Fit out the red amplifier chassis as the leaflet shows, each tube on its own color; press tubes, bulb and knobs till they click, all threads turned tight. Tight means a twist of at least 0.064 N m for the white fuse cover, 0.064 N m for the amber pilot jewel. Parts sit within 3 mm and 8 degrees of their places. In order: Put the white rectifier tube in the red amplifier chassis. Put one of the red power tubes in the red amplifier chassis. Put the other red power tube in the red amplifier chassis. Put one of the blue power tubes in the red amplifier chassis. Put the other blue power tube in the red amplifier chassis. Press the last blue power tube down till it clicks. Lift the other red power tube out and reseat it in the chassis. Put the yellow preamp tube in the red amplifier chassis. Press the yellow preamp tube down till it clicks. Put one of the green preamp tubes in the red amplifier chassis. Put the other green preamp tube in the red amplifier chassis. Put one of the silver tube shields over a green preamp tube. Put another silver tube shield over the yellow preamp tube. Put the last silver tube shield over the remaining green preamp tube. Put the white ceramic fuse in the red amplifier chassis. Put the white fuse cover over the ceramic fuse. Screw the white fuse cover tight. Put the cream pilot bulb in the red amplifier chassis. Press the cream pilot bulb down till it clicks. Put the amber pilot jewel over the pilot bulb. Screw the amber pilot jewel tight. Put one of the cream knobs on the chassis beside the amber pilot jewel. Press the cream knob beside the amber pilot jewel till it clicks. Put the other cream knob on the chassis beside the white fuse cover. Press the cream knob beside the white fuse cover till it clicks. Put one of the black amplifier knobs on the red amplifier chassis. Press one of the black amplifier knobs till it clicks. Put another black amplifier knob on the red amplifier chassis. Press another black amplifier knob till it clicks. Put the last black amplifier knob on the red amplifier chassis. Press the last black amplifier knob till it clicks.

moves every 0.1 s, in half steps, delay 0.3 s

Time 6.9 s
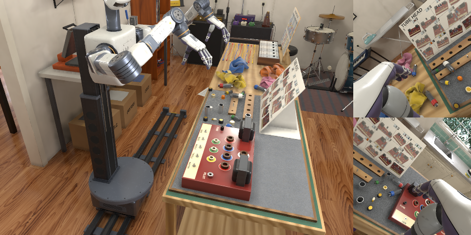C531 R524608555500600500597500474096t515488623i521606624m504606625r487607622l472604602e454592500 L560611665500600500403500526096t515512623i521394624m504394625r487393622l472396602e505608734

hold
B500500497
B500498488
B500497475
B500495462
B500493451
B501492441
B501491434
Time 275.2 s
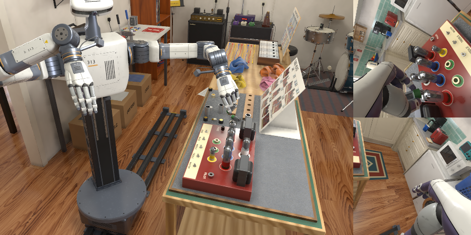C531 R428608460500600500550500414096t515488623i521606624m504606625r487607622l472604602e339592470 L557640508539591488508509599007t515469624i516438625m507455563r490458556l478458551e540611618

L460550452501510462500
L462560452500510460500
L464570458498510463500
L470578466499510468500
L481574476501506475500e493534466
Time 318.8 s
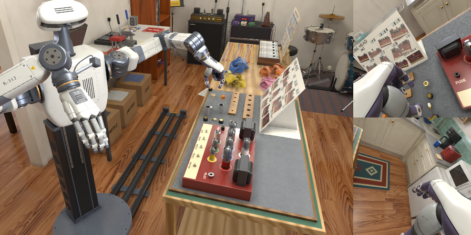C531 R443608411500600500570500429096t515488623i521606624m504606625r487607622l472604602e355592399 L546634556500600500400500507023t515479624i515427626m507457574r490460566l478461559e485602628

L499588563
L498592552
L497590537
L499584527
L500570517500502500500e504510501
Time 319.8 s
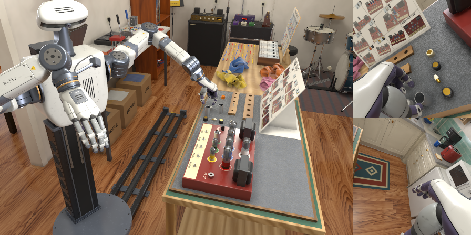C531 R444608411500600500570500429096t515488623i521606624m504606625r487607622l472604602e355592399 L545671581499600499400499509023t515479624i515427626m507457574r490460566l478461559e464596639

hold
L497512501501498498500
L497526503
L497532501
L500528500
L500516500
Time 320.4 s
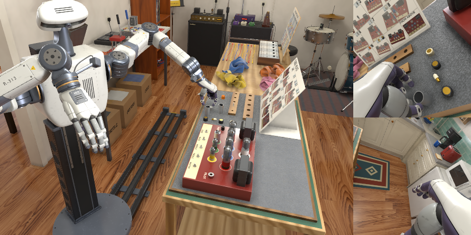C531 R444608411500600500570500429096t515488623i521606624m504606625r487607622l472604602e355592399 L545673581499600499400499508023t515479624i515427626m507457574r490460566l478461559e464597639

L500506500
hold
hold
Lt500496500i500506500
hold
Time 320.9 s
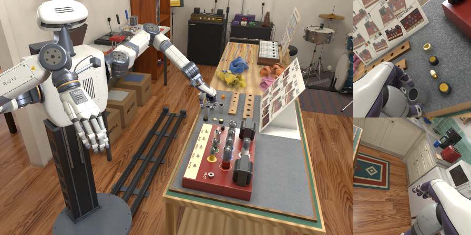C531 R444608411500600500570500429096t515488623i521606624m504606625r487607622l472604602e355592399 L545677581500600499400500508023t515479624i515427626m507457574r490460566l478461559e466597638

Lt500496500i500506500
Lt500497501i500506500
Lt500497500i500506500
Lt500496500i501506500
Lt500497499i500504499
Lt500492498i501508497m500499499r500500499l501500499
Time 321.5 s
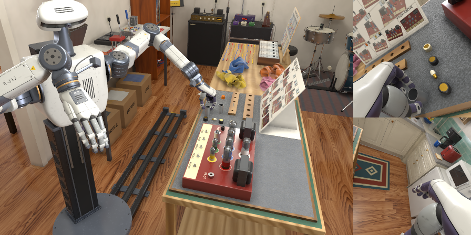C531 R444608411500600500570500429096t515488623i521606624m504606625r487607622l472604602e355592399 L545677581500600499400500508014t515475624i515434626m507457574r490460566l478461559e466597638

Lt501488497i502511496m500500497r500500497l501500497
Lt501487497i502511497
L501486498m500500497r500500497l501500497
L499462496i501511497m500500497r500500497
L498436482500502500500t501489497m500500497l500500498
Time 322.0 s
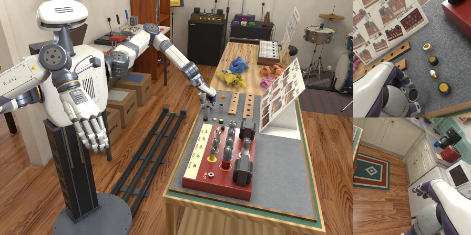C531 R444608411500600500570500429096t515488623i521606624m504606625r487607622l472604602e355592399 L545677581500600499400500508012t515474624i515437625m507456573r490460564l479461558e466597638

L498420459500504500500m500500497r500500497l500500498
L498416435e522510493
L496424416500504500500m500500497r500499497l500499498
L495436401500506500500
L495448394m500500497
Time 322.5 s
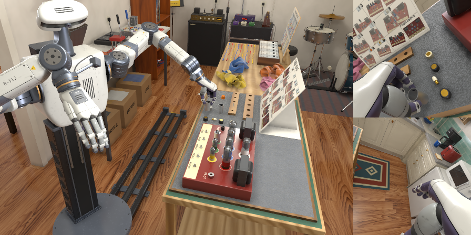C531 R443608411500600500570500429096t515488623i521606624m504606625r487607622l472604602e355592399 L544666578500600499400500509012t515473624i515437626m507456568r490460560l479461554e464596638

L495458390500504500500m500499498r499499499l500499499
L495464388500506500500
L494470385500506500500
L494474385500504500500m500499499r500499499l500499499
L495480383500504500500
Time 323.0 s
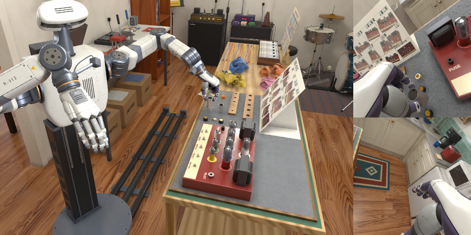C531 R443608411500600500570500429096t515488623i521606624m504606625r487607622l472604602e355592399 L543650551500600500401500513012t515473624i515437626m507456564r490459557l479459552e485604628

L495482383500506500500
L494486381500506500500
L493490383500504500500e566530381
L494492381500504500500
L494494381501506498500
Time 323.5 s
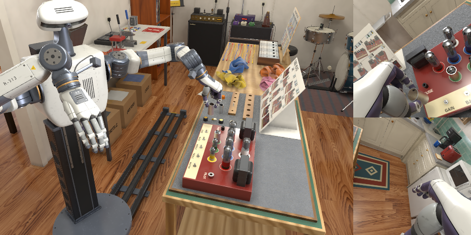C531 R444608411500600500570500429096t515488623i521606624m504606625r487607622l472604602e355592399 L541644525500600500402500518013t515473624i515437626m507455563r490458556l478458551e503614610

L493500383500506500500
L493504383500506500500
L494508392500506500500
L493512400
L496518422499504497500
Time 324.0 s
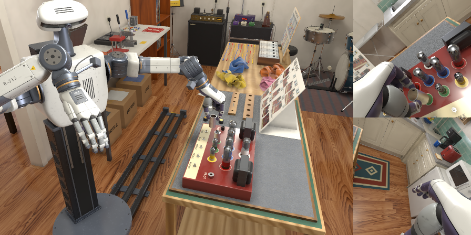C531 R444608411500600500570500429096t515488623i521606624m504606625r487607622l472604602e355592399 L540642495500600500402500522013t515473624i515437626m507455563r490458556l478458551e517620580

L498526453
L498526480
hold
L500504500
hold
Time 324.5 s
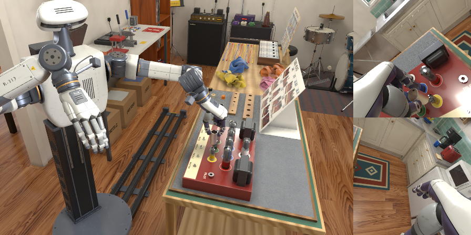C531 R443608411500600500570500429096t515488623i521606624m504606625r487607622l472604602e355592399 L539646473500600501403500525013t515473624i515437626m507455563r490458556l478458551e518623559

hold
L500502500
L502504501
L502508501e501496504
L502510501
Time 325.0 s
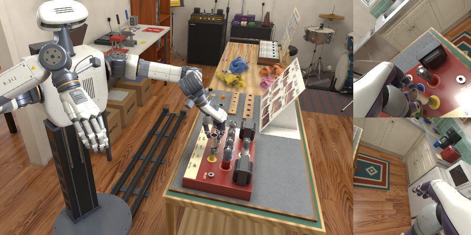C531 R443608411500600500570500429096t515488623i521606624m504606625r487607622l472604602e355592399 L538648472500600500403500526013t515473624i515437626m507455563r490458556l478458551e518624558

L500510500
L500510500498502499500
L500512500
L500512500
L500512500
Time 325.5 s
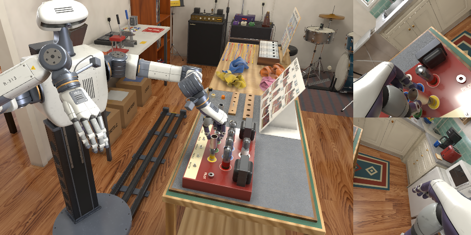C531 R444608411500600500570500429096t515488623i521606624m504606625r487607622l472604602e355592399 L539650472500600500403500526013t515473624i515437626m507455563r490458556l478458551e518624559

L500510500
L500512500
L500512500
L500512500
L500512500
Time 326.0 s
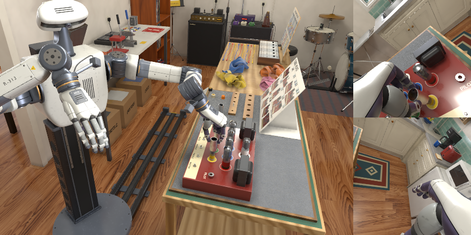C531 R444608411500600500570500429096t515488623i521606624m504606625r487607622l472604602e355592399 L539653472501600499404501526013t515473624i515437626m507455563r490458556l478458551e518626560

L500512500
L500512500
L500510500
L500510500
L500512500
